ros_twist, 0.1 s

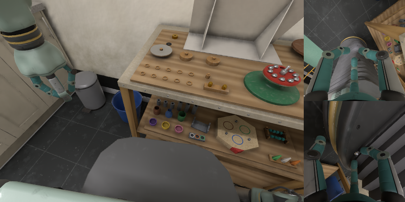R 175 -173 270, -23 57 -79, -29 73 62, 74, tips 0 -83 146, 23 13 147, -23 13 147. L 330 301 924, 0 0 -100, 97 -26 0, 25, tips 0 21 146, 18 -10 147, -18 -10 146. Base. Head 8 50. Camera 100 11 1209, 63 9 -77, 14 -99 0

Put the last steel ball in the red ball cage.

right_twist: {linear: {x: 0.000, y: 0.008, z: -0.025}, angular: {x: 0.00, y: 0.00, z: 0.00}}
right_gripper: {position: 0.074}
right_thumb: {thumb_x: 0.000, thumb_y: 0.000, thumb_z: 0.000}
right_index: {index_x: 0.000, index_y: 0.000, index_z: 0.000}
right_middle: {middle_x: 0.000, middle_y: 0.000, middle_z: 0.000}
left_twist: {linear: {x: 0.000, y: 0.000, z: 0.000}, angular: {x: 0.00, y: 0.00, z: 0.00}}
left_gripper: {position: 0.025}
left_thumb: {thumb_x: 0.000, thumb_y: 0.000, thumb_z: 0.000}
left_index: {index_x: 0.000, index_y: 0.000, index_z: 0.000}
left_middle: {middle_x: 0.000, middle_y: 0.000, middle_z: 0.000}
cmd_vel: {linear: {x: 0.000, y: 0.000}, angular: {z: 0.00}}
head: {pan: 0.00, tilt: 0.00}
